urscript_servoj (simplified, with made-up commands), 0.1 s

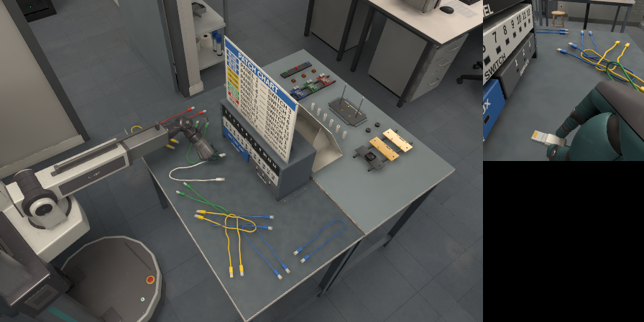R joints 8 83 162 -45 -72 132, 740 -231 75, 50 -21 -84, -46 -89 -6, 0, tips 16 36 123, 16 59 122, 7 33 70, -8 29 64, -17 31 56. Torso joints 704. Base. Camera 62 -990 1400, 44 40 -80, 67 -74 0
servoj([0.1354, 1.4420, 0.162, -0.7863, -1.2606, 2.3052])
rq_move(255)
set_thumb([0.016, 0.036, 0.123])
set_index([0.016, 0.059, 0.122])
set_middle([0.007, 0.033, 0.070])
set_ring([-0.008, 0.029, 0.064])
set_little([-0.017, 0.031, 0.056])
set_torso([0.704])
set_base([0.000, 0.000, 0.0000])

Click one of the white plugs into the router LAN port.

servoj([0.1477, 1.4402, 0.165, -0.7359, -1.1193, 2.1877])
set_thumb([0.020, 0.064, 0.110])
set_index([0.021, 0.035, 0.113])
set_ring([-0.008, 0.029, 0.063])
set_little([-0.017, 0.031, 0.057])
